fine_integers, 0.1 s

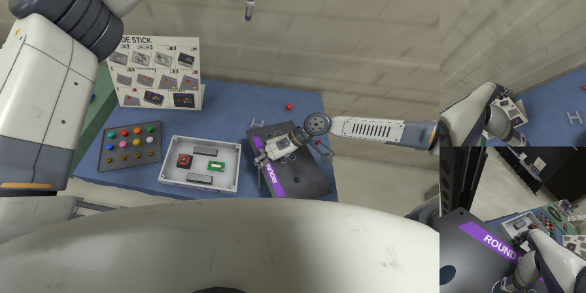R 348 -216 137, -1 2 -100, -22 97 3, 82, tips 15 -1 125, 23 96 126, 6 96 125, -10 43 56, -22 42 51. L 620 -94 542, 0 0 -100, -100 0 0, 96, tips 15 12 123, 21 -106 124, 4 -106 125, -13 -107 122, -28 -104 102. Base. Head -3 62. Camera 115 -4 728, 47 -2 -88, -5 -100 0
34806,-21614,13697,3520,-31146,-393,8179,1484,-79,12502,2314,9596,12573,598,9603,12519,-982,4312,5556,-2174,4154,5051,62013,-9391,54186,22228,-22193,-16,9600,1508,1197,12309,2108,-10567,12423,399,-10621,12529,-1253,-10689,12155,-2814,-10439,10221,0,0,0,-504,10805

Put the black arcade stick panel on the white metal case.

37013,-19648,13997,928,-31326,-131,6699,1563,3528,12305,2237,7928,12682,551,7736,12343,-992,4333,5522,-2102,4072,5105,61989,-9350,54204,22226,-22191,-7,9600,1508,1197,12309,2108,-10567,12423,399,-10621,12529,-1253,-10689,12155,-2814,-10439,10221,-4,-4,0,-507,10804
